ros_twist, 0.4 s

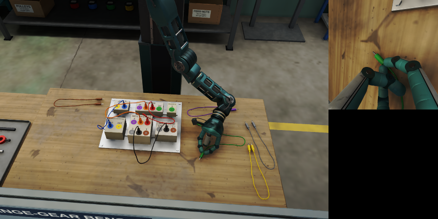R 412 256 855, 60 -25 -76, -70 30 -65, 17, tips 0 29 105, 9 5 150, -9 5 150. Base. Camera 1019 159 1866, -63 -8 -77, -13 99 0

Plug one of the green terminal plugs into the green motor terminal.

twist: {linear: {x: 0.002, y: -0.001, z: -0.010}, angular: {x: 0.01, y: 0.01, z: 0.00}}
gripper: {position: 0.001}
thumb: {thumb_x: 0.000, thumb_y: 0.000, thumb_z: 0.002}
index: {index_x: -0.005, index_y: -0.004, index_z: -0.004}
middle: {middle_x: 0.000, middle_y: 0.000, middle_z: 0.000}
cmd_vel: {linear: {x: 0.000, y: 0.000}, angular: {z: 0.000}}
